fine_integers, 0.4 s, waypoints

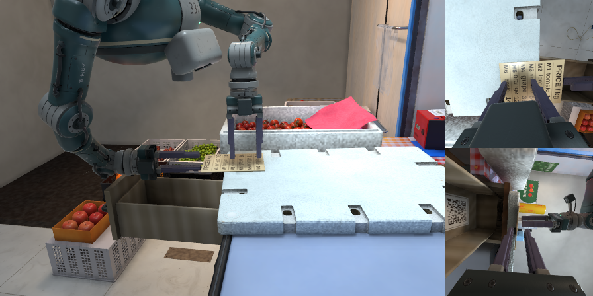R 115 -7 911, 99 15 -1, 1 0 100, 23. L 240 4 932, 1 -9 -100, -98 -20 1, 52. Camera 375 -784 1237, -22 91 -34, 97 22 -5
11520,-739,91052,11387,13245,13177,2320,24028,360,93230,23813,-19502,1009,5188

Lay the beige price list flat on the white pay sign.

15414,-114,90897,11390,13277,13169,2326,26878,2523,98223,23846,-19364,1056,5188
